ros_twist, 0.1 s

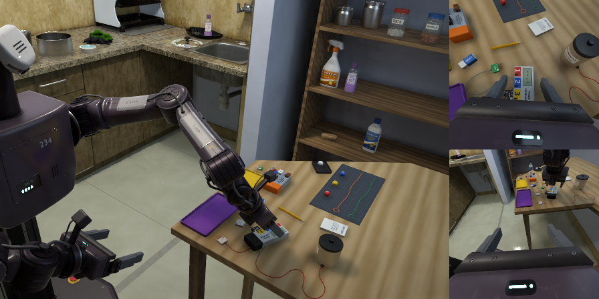R 455 -56 149, 8 88 -46, 99 -11 -4, 98. L 684 304 54, 36 53 -77, 82 -57 0, 71. Camera 913 -496 754, -38 78 -50, 88 47 6

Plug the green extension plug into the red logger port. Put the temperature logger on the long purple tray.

right_twist: {linear: {x: 0.106, y: 0.166, z: -0.047}, angular: {x: -0.20, y: 0.05, z: -0.21}}
right_gripper: {position: 0.075}
left_twist: {linear: {x: -0.039, y: 0.040, z: 0.014}, angular: {x: -0.07, y: 0.08, z: -0.60}}
left_gripper: {position: 0.056}
